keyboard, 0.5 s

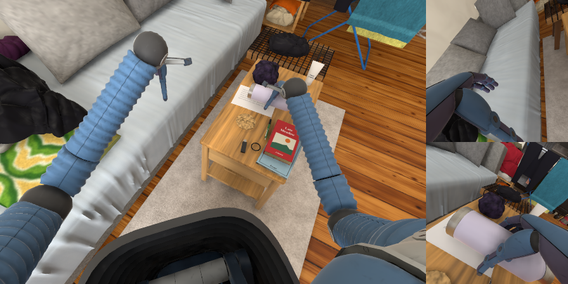R 304 746 723, -24 96 16, 43 -4 90, 75, tips 14 -3 144, 23 87 142, 6 86 142, -11 86 137. L -155 570 611, 0 100 0, 28 0 -96, 116, tips 15 27 139, 23 -111 142, 6 -111 142, -11 -111 137. Camera 815, 5 84 54, 100 -5 0

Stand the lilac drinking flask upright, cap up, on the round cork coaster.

R> a15 r43 s15 i3 q10 l17 x15
